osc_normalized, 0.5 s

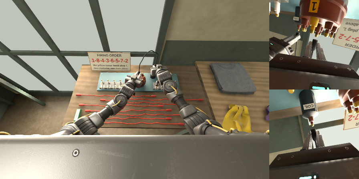R 704 -161 151, 86 10 -50, -12 99 0, 16. L 634 -30 153, 89 -38 -26, 40 92 -1, 16. Base. Head 0 60. Camera 118 0 818, 50 0 -87, 0 -100 0

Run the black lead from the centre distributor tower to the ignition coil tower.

[0.000, 0.001, -0.031, -0.013, 0.014, 0.000, 0.99, -0.002, 0.003, -0.026, 0.013, -0.014, 0.000, 1.00, 0.000, 0.000, 0.000, 0.000, 0.000]
